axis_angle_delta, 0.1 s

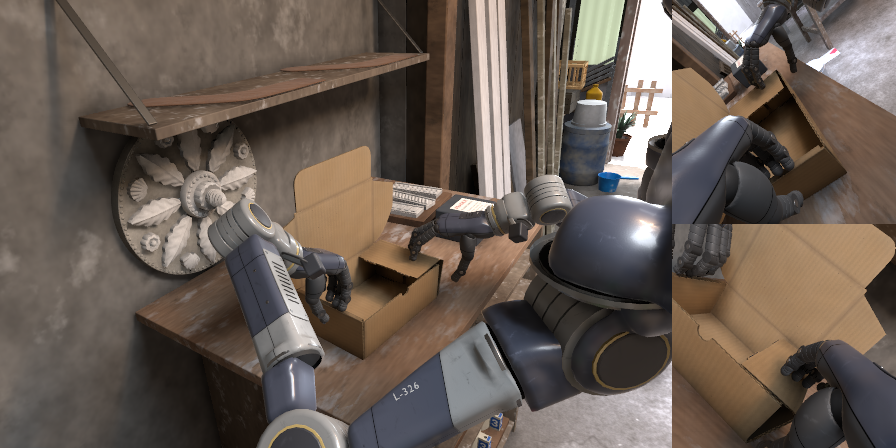R 429 -84 76, 35 18 -92, 87 32 39, 75, tips 15 3 124, 21 91 125, 4 93 125, -13 91 122, -27 89 109. L 469 166 93, -2 -12 -99, 1 99 -12, 23, tips 15 -27 125, 21 -65 125, 4 -66 125, -13 -68 122, -28 -70 109. Base. Camera -6 631 559, 63 -65 -42, -73 -68 -6

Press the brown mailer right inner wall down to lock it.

right position: 0.5 -0.7 -0.3; rotation: -0.22 0.32 0.92 9.0; gripper: 7.2; thumb: 0.0 0.0 0.0; index: 0.0 0.0 0.0; middle: 0.2 -0.6 0.1; ring: 0.0 0.0 0.0; little: -0.1 0.3 -0.2
left position: 0.0 -0.1 -1.8; rotation: 0.93 0.35 -0.12 2.0; gripper: 3.4; thumb: 0.0 0.0 0.0; index: 0.2 -1.4 0.2; middle: -0.1 -0.8 0.4; ring: 0.0 0.0 0.0; little: 0.0 0.0 0.0
base: 0.0 0.0 0.0
